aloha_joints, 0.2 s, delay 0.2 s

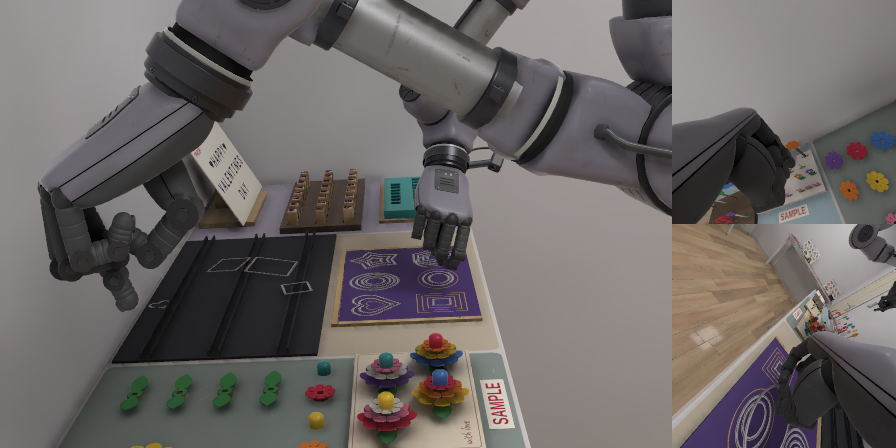R joints -53 43 95 106 -41 -140, 49 -376 31, 27 3 -96, 6 100 5, 0, tips 15 40 109, 21 52 110, 5 44 65, -12 42 57, -28 39 52. L joints -10 4 132 3 -85 3, 394 281 283, 0 0 -100, -100 0 0, 0, tips 21 -44 80, 20 -47 125, 5 -44 74, -11 -40 66, -27 -37 59. Torso joints 742. Base. Camera 315 870 500, -9 -95 -30, -99 12 -7
[-0.176, 0.069, 2.309, 0.047, -1.486, 0.048, 0.00, 0.021, -0.044, 0.080, 0.020, -0.047, 0.125, 0.005, -0.044, 0.074, -0.011, -0.040, 0.066, -0.027, -0.037, 0.059, -0.918, 0.746, 1.661, 1.842, -0.708, -2.435, 0.00, 0.015, 0.040, 0.109, 0.021, 0.052, 0.110, 0.005, 0.044, 0.065, -0.012, 0.042, 0.057, -0.028, 0.039, 0.052, 0.742, 0.000, 0.000, 0.000]

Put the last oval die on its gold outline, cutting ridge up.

[-0.177, 0.070, 2.309, 0.047, -1.486, 0.048, 0.00, 0.021, -0.044, 0.080, 0.020, -0.047, 0.124, 0.005, -0.044, 0.074, -0.011, -0.040, 0.066, -0.027, -0.037, 0.059, -0.872, 0.666, 1.598, 1.776, -0.701, -2.470, 0.00, 0.016, 0.044, 0.106, 0.021, 0.048, 0.107, 0.005, 0.044, 0.065, -0.011, 0.041, 0.058, -0.027, 0.039, 0.052, 0.742, 0.000, 0.000, 0.000]
